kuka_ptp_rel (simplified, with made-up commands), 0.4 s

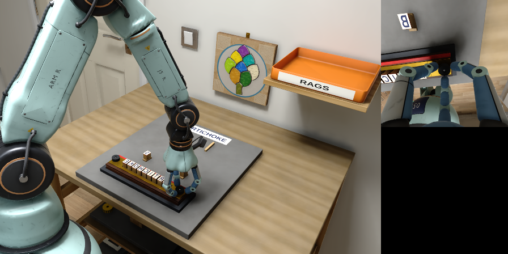R joints 48 20 130 14 26 89, 228 -272 71, 0 0 -100, -86 -52 0, 29, tips 0 -23 146, 20 11 146, -19 12 146. Torso joints 272. Base. Camera -491 -450 739, 83 18 -53, 23 -97 4

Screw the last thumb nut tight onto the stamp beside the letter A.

PTP_REL {A1 -0.01, A2 0.45, A3 0.03, A4 0.26, A5 -0.46, A6 -0.27}
GRIP(22.8)
SET_thumb({thumb_x 0.0, thumb_y 3.8, thumb_z 0.2})
SET_index({index_x -3.7, index_y -1.3, index_z 1.0})
SET_middle({middle_x 2.8, middle_y -1.8, middle_z 0.5})
